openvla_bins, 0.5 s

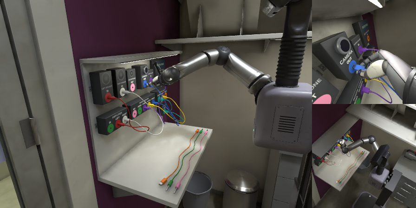R -32 -101 967, -78 32 53, 48 -24 85, 5, tips 12 27 105, 13 52 106, 5 38 53, -8 36 47. Base. Camera 534, -4 -95 -30

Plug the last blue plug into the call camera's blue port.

126 124 127 129 127 137 0 129 130 127 128 126 128 128 128 128 128 128 127 128 128 128
